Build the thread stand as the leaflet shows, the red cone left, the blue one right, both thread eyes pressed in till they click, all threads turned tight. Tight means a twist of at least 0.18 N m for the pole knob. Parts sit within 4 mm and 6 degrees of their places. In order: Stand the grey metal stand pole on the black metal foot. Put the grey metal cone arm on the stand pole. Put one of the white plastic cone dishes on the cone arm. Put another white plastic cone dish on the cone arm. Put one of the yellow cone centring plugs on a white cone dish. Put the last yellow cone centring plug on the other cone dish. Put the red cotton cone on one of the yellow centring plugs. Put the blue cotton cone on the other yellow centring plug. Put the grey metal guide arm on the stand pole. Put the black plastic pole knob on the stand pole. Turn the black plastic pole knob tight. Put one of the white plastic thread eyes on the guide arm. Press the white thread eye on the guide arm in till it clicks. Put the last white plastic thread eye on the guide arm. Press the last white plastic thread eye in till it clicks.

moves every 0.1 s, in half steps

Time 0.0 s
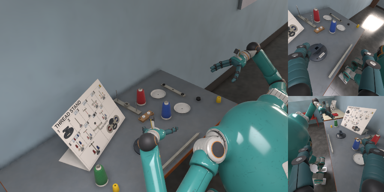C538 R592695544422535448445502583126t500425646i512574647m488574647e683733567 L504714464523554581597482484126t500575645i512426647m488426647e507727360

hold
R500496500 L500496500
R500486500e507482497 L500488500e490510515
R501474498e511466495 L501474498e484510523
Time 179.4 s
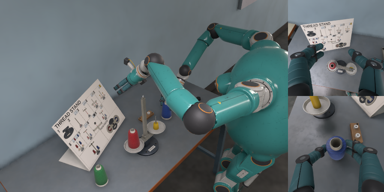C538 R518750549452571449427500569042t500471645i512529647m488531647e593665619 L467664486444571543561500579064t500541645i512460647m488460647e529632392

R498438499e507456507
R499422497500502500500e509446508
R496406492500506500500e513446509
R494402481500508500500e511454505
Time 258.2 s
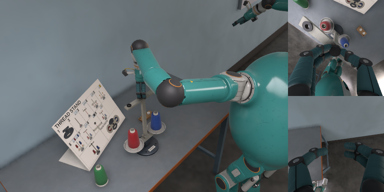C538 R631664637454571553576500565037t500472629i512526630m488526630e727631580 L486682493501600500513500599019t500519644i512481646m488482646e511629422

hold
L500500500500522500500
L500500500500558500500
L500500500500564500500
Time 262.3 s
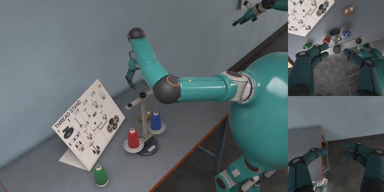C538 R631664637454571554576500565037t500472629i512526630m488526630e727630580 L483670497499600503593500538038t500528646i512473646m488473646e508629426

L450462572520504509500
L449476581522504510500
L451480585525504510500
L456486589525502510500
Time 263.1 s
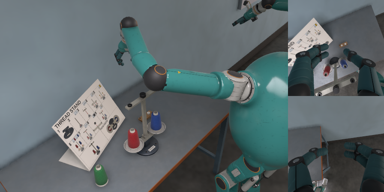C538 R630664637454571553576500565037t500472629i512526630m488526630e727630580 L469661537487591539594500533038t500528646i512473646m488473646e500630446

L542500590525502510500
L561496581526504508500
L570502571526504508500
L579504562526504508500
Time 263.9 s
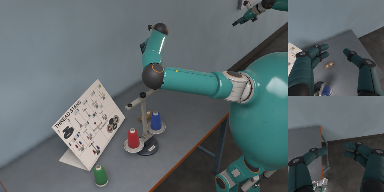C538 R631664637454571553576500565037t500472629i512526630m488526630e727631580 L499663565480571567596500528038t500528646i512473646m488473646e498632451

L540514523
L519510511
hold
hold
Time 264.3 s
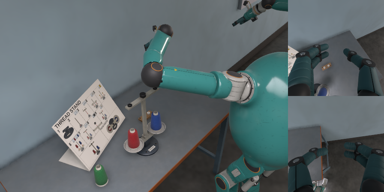C538 R631664637454571553576500565037t500472629i512526630m488526630e727631580 L503664567480571568596500528038t500528646i512473646m488473646e498632454

hold
hold
B500501501
B501503507
B503508518
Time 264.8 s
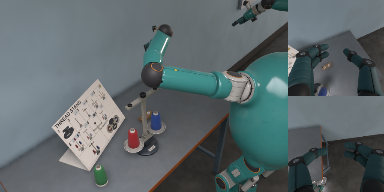C538 R629664637454571553575500566037t500472629i512526630m488526630e726631580 L502664566480571568596500529038t500528646i512473646m488473646e497632453

B505513532
B507519544
B509523555
B510527564
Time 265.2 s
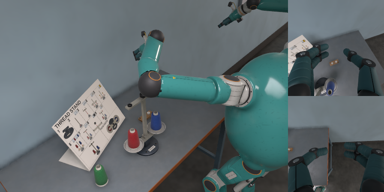C538 R607664635449571548568500573037t500472629i512526630m488526630e706631590 L488664552473571565592500538038t500528646i512473646m488473646e494632436

B511530570
B511532574
B511532575
B511532575
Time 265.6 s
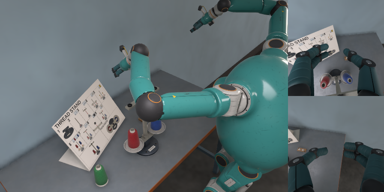C538 R556664621439571534549500587037t500472629i512526630m488526630e667631601 L460665512458571557580500559038t500528646i512473646m488473646e494632404

B511531571
B510528565
B509524558
B507520548
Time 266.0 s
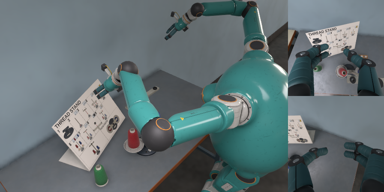C538 R517664601433571522530500595037t500472629i512526630m488526630e630631603 L445665475448571548567499574038t500528646i512473646m488473646e500632376

B505515536
B504510523
B502504510
hold
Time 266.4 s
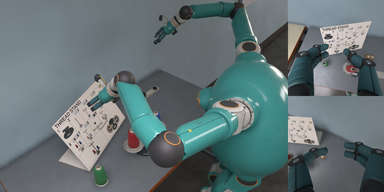C538 R504664591432571517523500597037t500472629i512526630m488526630e615631602 L441665459444571544561499579038t500528646i512473646m488473646e504632365

hold
hold
hold
hold
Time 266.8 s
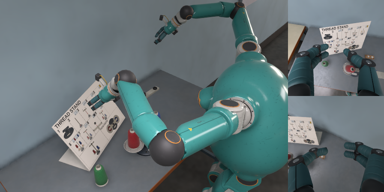C538 R504664591431571516523500597037t500472629i512526630m488526630e616631602 L442664460444571544561500579038t500528646i512473646m488473646e504632366

hold
hold
R493492483t500505500i500497500m500497500
R482486463499496497500t500506500i500495500m500495500
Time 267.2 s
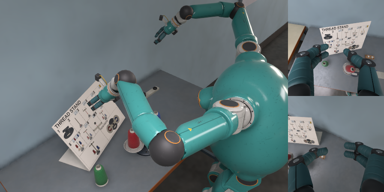C538 R504663590431571516523500597035t500473629i512526630m488526630e615631602 L442664460444571543561500579038t500528646i512473646m488473646e503632366

R469496440498486489500
R460514424497478483500t500503500i500495500m500496500
R458534420496472481500m500497500
R460548424498472479500t500502500
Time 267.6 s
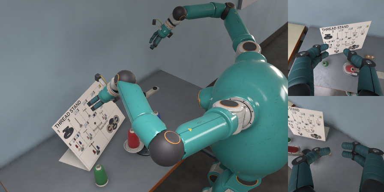C538 R496666575438578505508500600025t500479629i512520630m488521630e601631602 L442664460444571543561500579038t500528646i512473646m488473646e503632366

R463562431500472478500t500500499i500498499m500498499e423508488
R467572436502472480500t500501500i500499500m500499500
R471578443502472480500t500502499i500497499m500497499
R474586453502472480500t500499501i500500501m500501501
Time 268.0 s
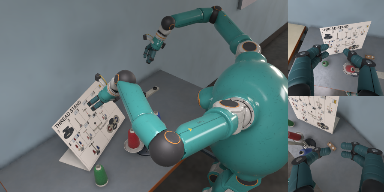C538 R490681561452587495487499599022t500480629i512518630m488519630e584634599 L442664460444571543561500579038t500528646i512473646m488473646e503632366

R477590460502472480500t500500501m500500501
R480594462505472479500t500500501
R483594469506472480500i500501500e439536475
R483596471506472480500e442536472
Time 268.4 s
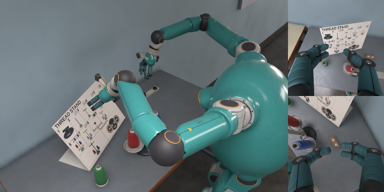C538 R486701552468594489467500594022t500480630i512518631m488519631e570642594 L442664460444571543561500579038t500528646i512473646m488473646e503632366

R487598476508472481500e443540470
R489602480511472481500
R490600483511472484500
R490598486511472484500
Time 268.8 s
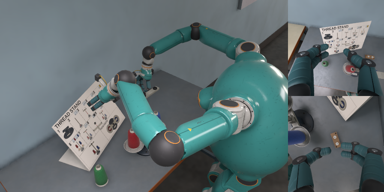C538 R483723548484598490447500585022t500480630i512519631m488519631e559652587 L442664460444571543561500579038t500528646i512473646m488473646e503632366

R494600488513472482500
R494600491514472483500
R495598494511478488500e463546455
R498594496508484491500
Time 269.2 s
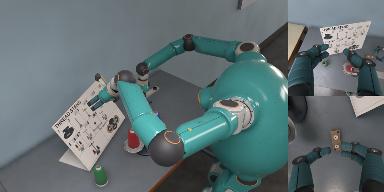C538 R482745546498600497432501573022t500480630i512519631m488519631e549664577 L442664460444571543561500579038t500528646i512473646m488473646e503632366

R499572497506488495500
R501552498504492498500
R497526501
R500508500
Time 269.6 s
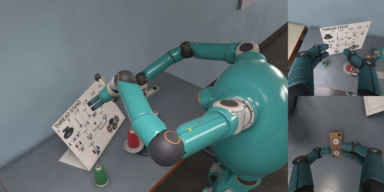C538 R482756545500600500427500568022t500480630i512519631m488519631e547670572 L442664460444571543561500579038t500528646i512473646m488473646e503632366

hold
hold
hold
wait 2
R499520497
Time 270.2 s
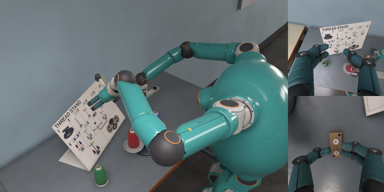C538 R482757545500600500427500569022t500480630i512519631m488519631e547670573 L442664460444571543561500579038t500528646i512473646m488473646e503632366

R501542496501500498500
R502548497
R501540498
R500530500
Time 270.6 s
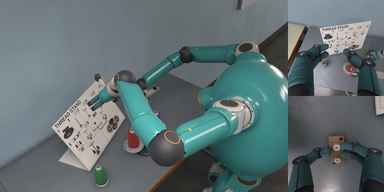C538 R482766544501600500427501569022t500480630i512519631m488519631e546676569 L442664460444571543561500579038t500528646i512473646m488473646e503632366

R500520500
R500514500
R500512500
R500508500
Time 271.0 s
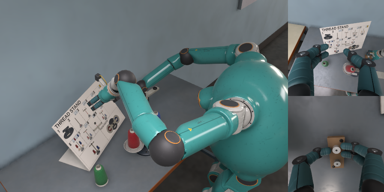C538 R482768545501600500427500569021t500480630i512518629m488519631e546678568 L442664460444571543561500579038t500528646i512473646m488473646e504632366

R501506498
hold
R501506498500500500500i500501502
hold
Rt500499500i500502503
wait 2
R501504498t500505500i500497502m500495500
R501502498i500496501
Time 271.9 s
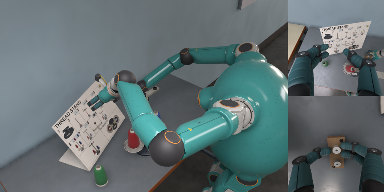C538 R482768545500600500427500569019t500482629i512518631m488517631e546678569 L442665460444571543561500579038t500528646i512473646m488473646e503632366

Ri500495500m500495500
Rt500503500i500495500m500495500
Rt500503500i500495500m500495500
Rt500498500i500501500m500495500
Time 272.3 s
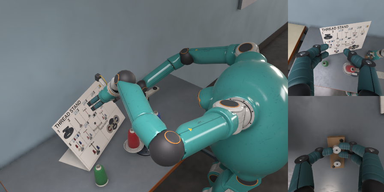C538 R482768545500600500427500569011t500485630i512514631m488512631e546678569 L442664460444571543561500579038t500528646i512473646m488473646e504632366

Rt500499499i500499499m500500499
R499502497t500502499i500498499m500499499
Rt500503499i500497499
Rm500498499
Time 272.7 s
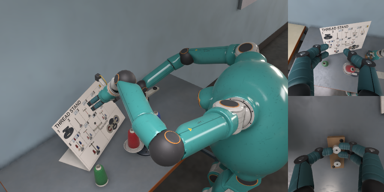C538 R482769545500600500427500569011t500485629i512514630m488511630e546678568 L442664460444571543561500579038t500528646i512473646m488473646e503632366

Ri500496499
Rt500502499
Rm500498499
hold
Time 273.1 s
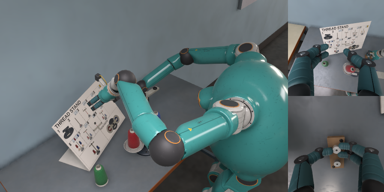C538 R482768545500600500427500569010t500485629i512514630m488511630e546678568 L442664460444571543561500579038t500528646i512473646m488473646e504632366

R501498498
R501484498
R498464499e498472510
R498440499500498500500e500456517
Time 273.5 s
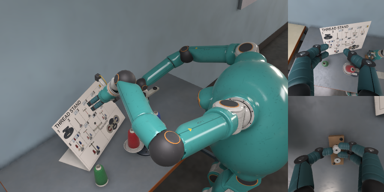C538 R482763544500600500427500568010t500485629i512513631m488511630e546676570 L442664460444571543561500579038t500528646i512473646m488473646e503632366

R500420500500496500500t500502500i500497499m500499500e504448522
R501404498500492500500e506442523
R502396497500488500500e507438522
R505392493499486497500t500502499e507438517
